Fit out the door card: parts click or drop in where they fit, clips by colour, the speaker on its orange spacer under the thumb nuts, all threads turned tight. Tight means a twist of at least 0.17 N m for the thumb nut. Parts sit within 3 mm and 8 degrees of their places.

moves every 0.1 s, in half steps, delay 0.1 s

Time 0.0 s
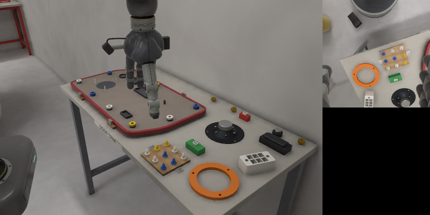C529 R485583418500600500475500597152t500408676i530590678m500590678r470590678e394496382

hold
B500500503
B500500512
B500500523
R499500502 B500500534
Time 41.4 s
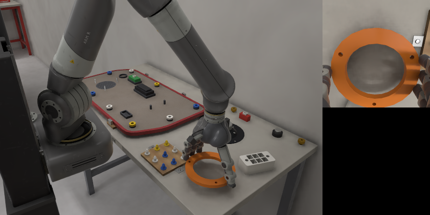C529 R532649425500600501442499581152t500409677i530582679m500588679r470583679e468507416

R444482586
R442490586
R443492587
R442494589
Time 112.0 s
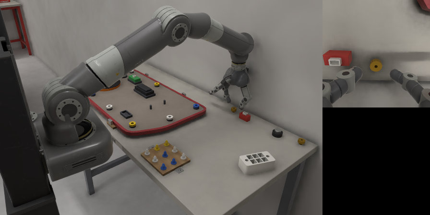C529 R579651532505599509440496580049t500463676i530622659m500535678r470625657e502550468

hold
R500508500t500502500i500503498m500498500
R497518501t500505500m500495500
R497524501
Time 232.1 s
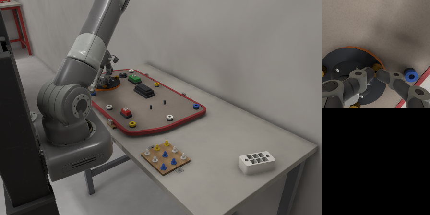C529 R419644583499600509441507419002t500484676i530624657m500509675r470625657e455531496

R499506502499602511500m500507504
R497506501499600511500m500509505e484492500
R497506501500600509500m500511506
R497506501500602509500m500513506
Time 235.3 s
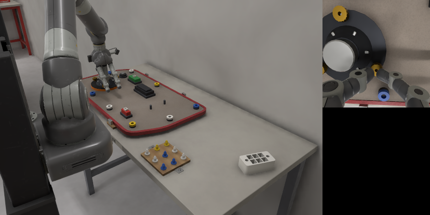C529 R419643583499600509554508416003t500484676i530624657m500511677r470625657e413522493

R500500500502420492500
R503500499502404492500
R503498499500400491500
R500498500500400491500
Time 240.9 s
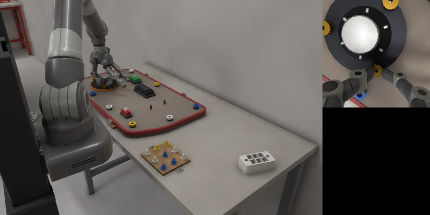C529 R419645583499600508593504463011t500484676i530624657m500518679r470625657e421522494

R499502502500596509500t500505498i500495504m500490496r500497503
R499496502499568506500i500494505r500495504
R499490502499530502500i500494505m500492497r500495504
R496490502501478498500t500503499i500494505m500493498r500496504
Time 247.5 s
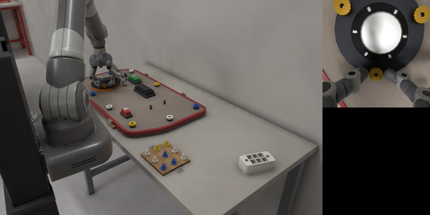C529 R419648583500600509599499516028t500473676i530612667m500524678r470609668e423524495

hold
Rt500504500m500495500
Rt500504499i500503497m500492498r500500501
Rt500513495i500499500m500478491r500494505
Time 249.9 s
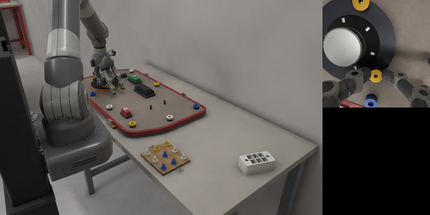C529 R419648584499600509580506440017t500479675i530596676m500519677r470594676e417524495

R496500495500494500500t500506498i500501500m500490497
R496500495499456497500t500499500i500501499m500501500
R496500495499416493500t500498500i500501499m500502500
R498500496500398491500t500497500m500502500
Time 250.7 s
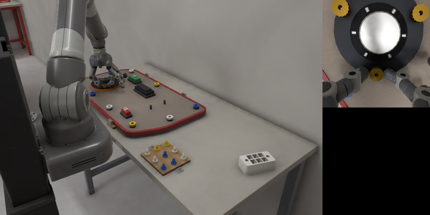C529 R419648583499600508599499515026t500474676i530597675m500523678r470594676e424524495

Ri500517490r500517491
Rt500504500i500526483m500495500r500528482
hold
hold
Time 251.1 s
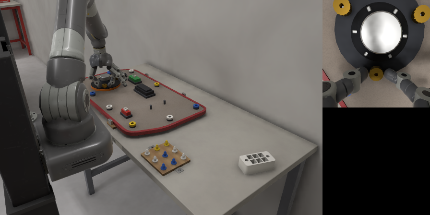C529 R419648583499600508599499515027t500474676i530614666m500524678r470611667e424524496

Rt500504500m500499500
Rt500508497i500499500m500486494r500499501
Rt500517493i500496503m500472487r500493506
Rt500524489i500493506m500462480
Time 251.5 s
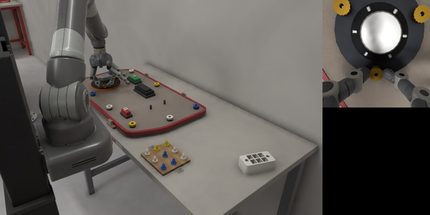C529 R419648583499600508599499515020t500477676i530623659m500520678r470624658e424524496

Ri500493505r500492506
R500498500500504500500t500524489i500494504r500492506
R500498500501532503500i500495504r500492506
R500498500501562507500i500492505r500492505
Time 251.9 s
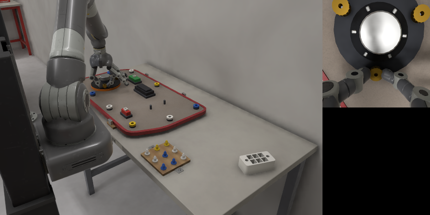C529 R419648583499600508599499513016t500479675i530612667m500518677r470615665e424524496

R500498500501574507500i500492505r500492505
R501498498499572506500i500495503r500492505
R500498500498546503500i500496502r500492505
hold
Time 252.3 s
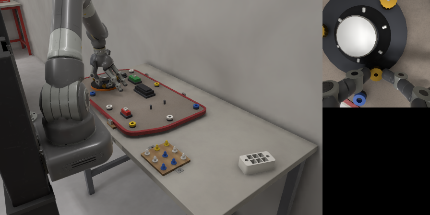C529 R419648583499600509593504463017t500478675i530604672m500519677r470605671e419524495

Ri500496502
Ri500496502r500499500
R499498497501506503500
R500498496501524503500
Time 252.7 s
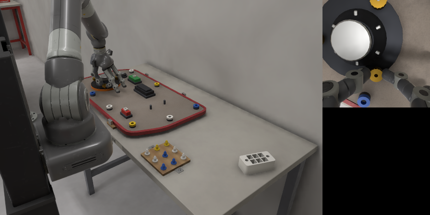C529 R419648584499600508591504458017t500478675i530600674m500519677r470599675e418524496

R499498497500540504500i500498501r500497501
R499500495498530503500
R497500494499512502500
Ri500498500r500497501
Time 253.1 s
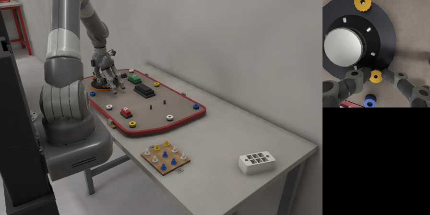C529 R420648584499600509581506441017t500479675i530598675m500519677r470597675e417524495

hold
Rt500518493m500472487r500499500
Rt500506498i500501500m500490497r500501500
R497500494500494500500t500499500i500502500m500501500r500502499
R497500494500458496500t500498500m500502500
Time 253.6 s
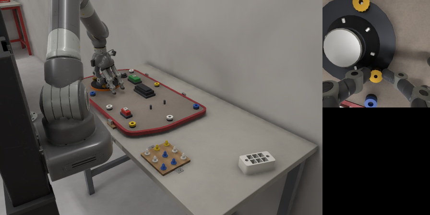C529 R420648584499600509580506441018t500478675i530597675m500519678r470595676e417524495

R496500495499418493500t500497500m500503500
R498500496500400491500t500498499
R501500498500404491500m500502499
R500500500500442496500t500499500i500506497m500502500r500507497
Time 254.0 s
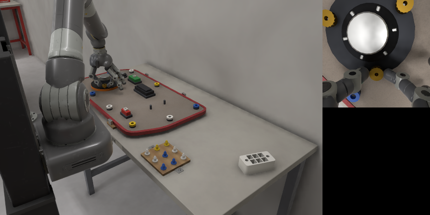C529 R419648583499600509600501498024t500475675i530598675m500523678r470596675e421523495

R500500500500482500500t500499501i500515491m500502500r500516492
Rt500498501i500519487m500502500r500520488
Ri500518487r500516489
Rt500503500i500515489m500496500r500515488
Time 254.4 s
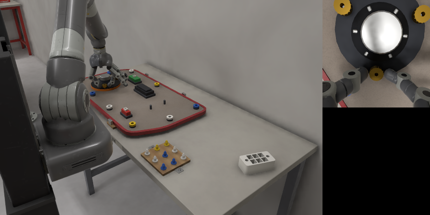C529 R419648583499600508599500515028t500473676i530613666m500525678r470613667e424524495

Rt500504500r500510492
Rt500504500
Rt500504500m500496500
Rt500504499m500493498r500499500
Rt500513495i500494505m500479491r500496503
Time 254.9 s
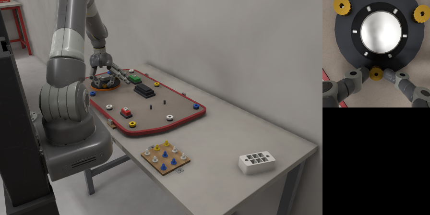C529 R419648583499600508599500515022t500476676i530624657m500522678r470625657e424524495

Rt500521491i500493506m500467484r500493506
Rt500524489i500493506m500464481r500492506
Rt500524489i500492506m500464482r500492506
Ri500492506r500492506
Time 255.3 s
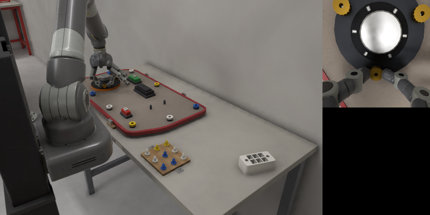C529 R419648583499600508599500515018t500478675i530618662m500519677r470619662e424524495

R500498500500504500500i500492506r500492505
R500498500501532503500i500492505r500492505
R500498500500562504500i500492505r500492505
R500498500499574506500i500493504r500492505
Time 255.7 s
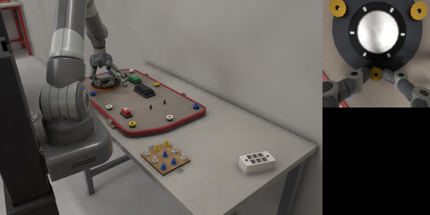C529 R419648583499600509600500504017t500478675i530609669m500518677r470609669e423524495

R500498500501572507500i500493504r500492505
R500498500500544504500r500492504
R500498500499514502500
Ri500497501r500496502
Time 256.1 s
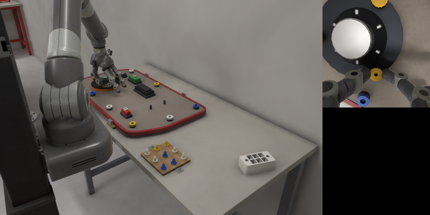C529 R419648583499600508591504458018t500478675i530601674m500519677r470599674e418524495

hold
Ri500498501r500498501
Ri500497501
R499500497501514503500
R499500497500536504500
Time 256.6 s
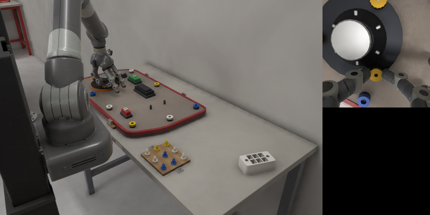C529 R419648583499600508591504458018t500478675i530597675m500519677r470595676e418524495

R499500497500538504500
R498500496499520502500
R495500493
hold
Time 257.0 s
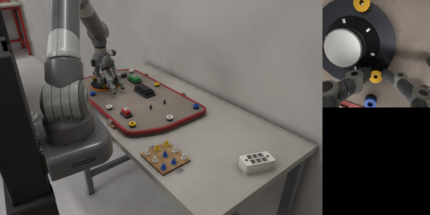C529 R420648584499600509580506441016t500479675i530595676m500518677r470595676e417524495

R495500493499502502500
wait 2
Rt500512496m500481493
Rt500499500m500499500
R494498494t500498500m500501500
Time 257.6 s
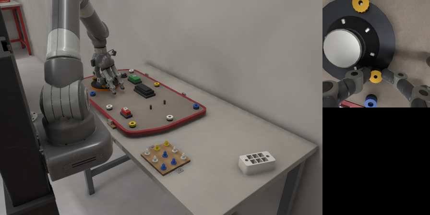C529 R420648584499600509580506440017t500478675i530595676m500518677r470595676e417524495

R494498494t500498500m500502500
R496490495t500497499m500503499
R498482499t500494500i500509496m500506499r500509496
R502470501i500517491m500507500r500517491
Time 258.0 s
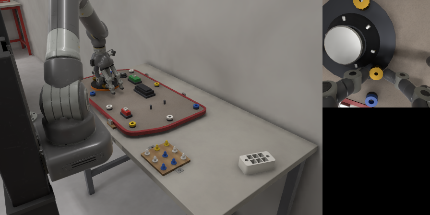C529 R419647583499600508580506440023t500475675i530595676m500522678r470595676e416523495

R502462501t500496501i500517490r500519489
R501464498i500516489m500503501r500515490
R501474498i500514489r500512491
R500488500i500511491r500510492
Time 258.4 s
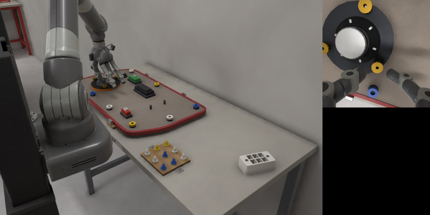C529 R419639583499600509580506440035t500470675i530613666m500529678r470614666e416521492

Ri500507494r500508494
Ri500504497
Rr500502498
R502498501500498500500t500502501m500496500
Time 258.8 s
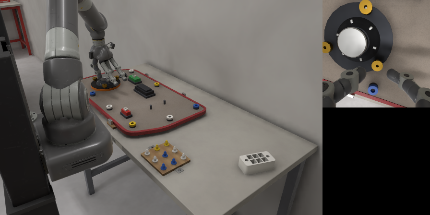C529 R419638583499600508580506440036t500470676i530624657m500529678r470624658e417520491

R502490504500488500500t500505499i500498502m500490497r500500499
R503482506500478500500t500502500i500500501m500497500r500502498
R505484507501470498500r500504496
R504490509499466497500m500503501r500505496
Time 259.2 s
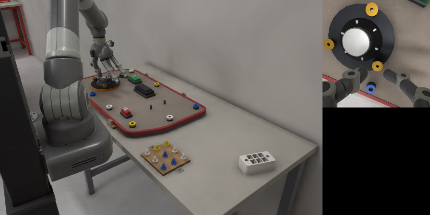C529 R419635584498600508586506450027t500473675i530625657m500523677r470621661e418520491

R505492512498464499500r500505496
R505494512500464500500i500501499
R506496510500464500500r500501499
R504496509500464500500
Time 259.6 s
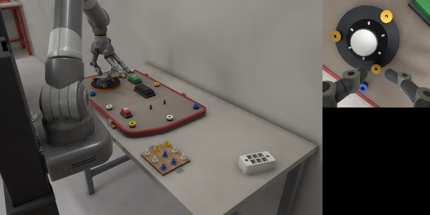C529 R420634587497600507597505476030t500472676i530623658m500525678r470624658e421521493

R506496510501464498500i500502498
R505496512501464498500
R506496510500466500500
R506498510500466500500
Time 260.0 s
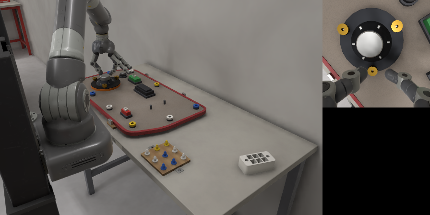C529 R421633589496600506600504504030t500472676i530623659m500526678r470624658e424523494

R507498511501464498500
R503498511500464500500
R506498510500464500500
R506500510501464498500
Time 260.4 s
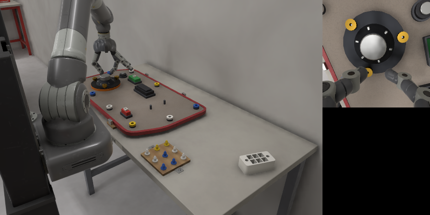C529 R423633592495600505595503532030t500472676i530623659m500526678r470624658e427525497

R506500510501464498500
R504498509500466500500
R505498512500466500500
R506500510501464498500
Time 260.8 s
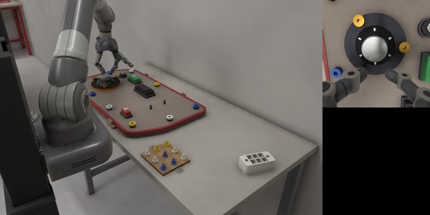C529 R424632594494600504582502557030t500472676i530623659m500526678r470624658e430527499

R506500510503464499500
R503498511502464501500
R506498510500466500500
R506502510501466498500
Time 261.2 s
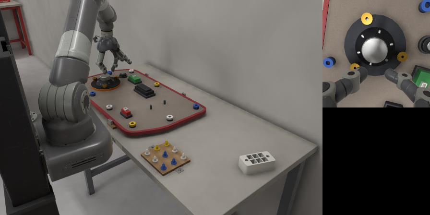C529 R425632596494600503563501578030t500472676i530623659m500526678r470624658e433530501

R505500512503464499500
R503498511502464501500
R506500510500464500500
R506502510500464500500
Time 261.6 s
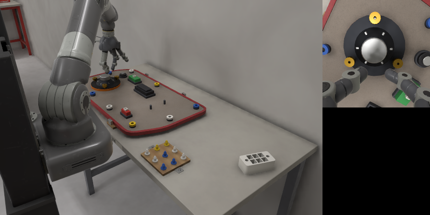C529 R426632599493600502539500592030t500472676i530623659m500526678r470624658e435533503

R505500512500464500500
R506500510503466499500
R506502510503466499500
R506500510502464501500
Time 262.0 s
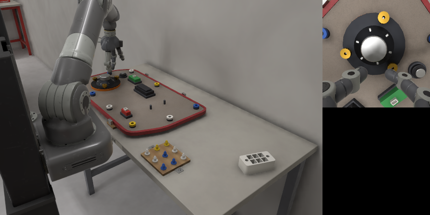C529 R427633601493600501511499599030t500472676i530623659m500526678r470624658e437536505

R506502510500464500500
R503502511500464500500
R503502511502464501500
R506502510502466501500
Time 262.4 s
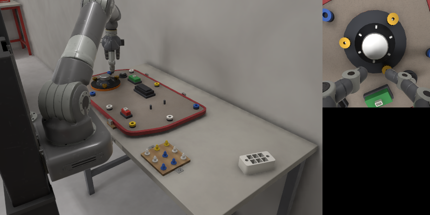C529 R428633604492600500483499598030t500472676i530623659m500526678r470624658e439540508

R506502510502466501500
R506504510500464500500
R506504510500464500500
R503504511502464501500
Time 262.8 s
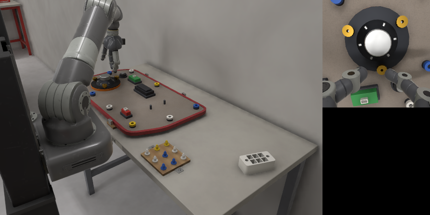C529 R429634606492600498456498590030t500472676i530623659m500526678r470624658e440545510

R505504512502464501500
R506506510502466501500
R506508510500466500500
R506508510500464500500
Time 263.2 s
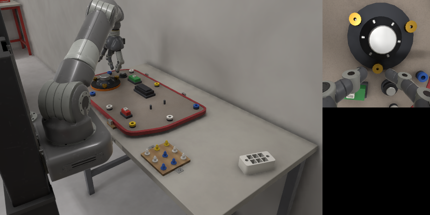C529 R430635609492600497433497574030t500472676i530623659m500526678r470624658e440550513

R505512512502464501500
R503516511502466501500
R504522509500472500500
R501526505500478500500
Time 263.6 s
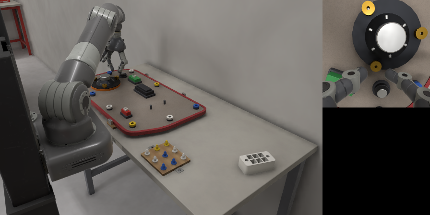C529 R431638611492600495415496553030t500472676i530623659m500526678r470624658e440556516

R501516503
hold
hold
hold
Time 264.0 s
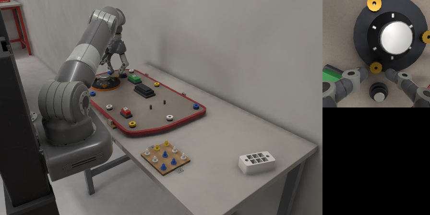C529 R431641612493600495412496547030t500472676i530623659m500526678r470624658e439560517

hold
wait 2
R500502500
R500516500
R500530500
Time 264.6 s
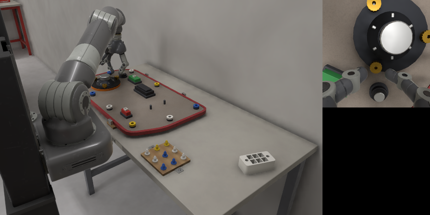C529 R431641612493600495412496547030t500472676i530623659m500526678r470624658e439560517

R500532500
R501526498
R499514497
hold
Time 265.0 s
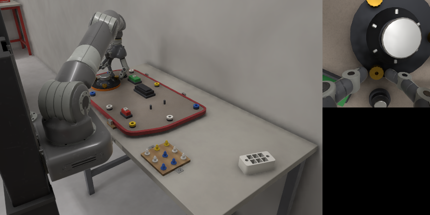C529 R431648612493600495412496547030t500472676i530623659m500526678r470624658e440562518

hold
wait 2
Rt500504500i500502498m500495500
hold
Rt500504500m500495500
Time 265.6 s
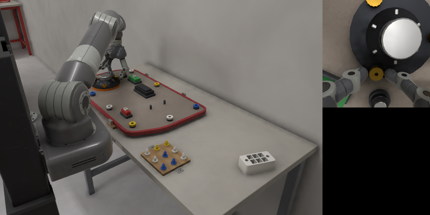C529 R431648612493600495412496547026t500474676i530622659m500524678r470624658e440562518

Rt500504500m500495500
Rt500504500m500499500
Rt500499500
Rt500508497i500501499m500485494r500499501
Rt500517493i500497502m500471487r500496504
Rt500524489i500494505m500462480r500492507
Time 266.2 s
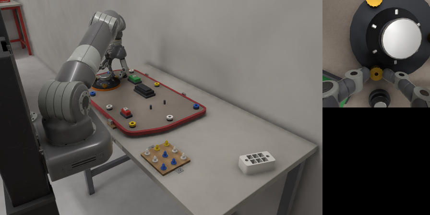C529 R431648612493600495412496547018t500478675i530621660m500519678r470623659e440562518

Ri500492506m500464481r500491507
Rt500524489i500494504m500464481r500492506
Rt500523490i500496503r500492506
R501498498498516499500i500499501r500492505
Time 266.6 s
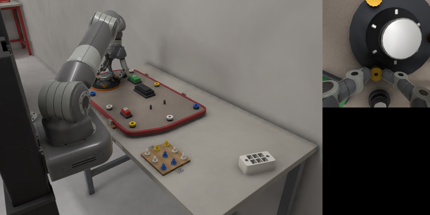C529 R431648612493600495412496547016t500479675i530608670m500518677r470613666e440562518

R501498498498548496500r500493505
R501498498496570495500r500497502
R501498498495576497500r500497502
R500498500495560497500r500501499
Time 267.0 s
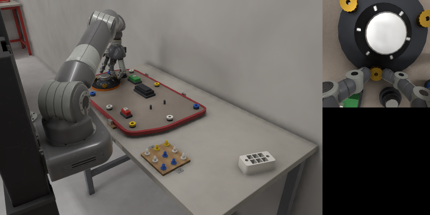C529 R432648612493600495436499577017t500479675i530608670m500519678r470607671e439561518

R495498497497530498500
R493498496
R493498496499500502500
hold
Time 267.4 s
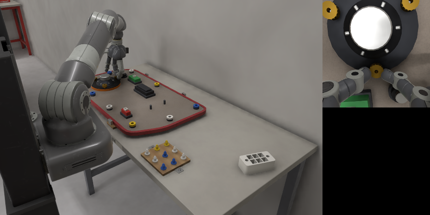C529 R432648612494600495453501588015t500479675i530608670m500518677r470603673e438561518

hold
R491498495498522499500
R491498495497540498500
R490498497497528501500
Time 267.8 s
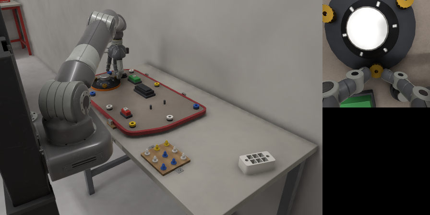C529 R433648612494600495464502593016t500479675i530608670m500518677r470603673e438561518

R490498497
R489498496499502502500
hold
Rt500517493i500499500m500473488r500503498
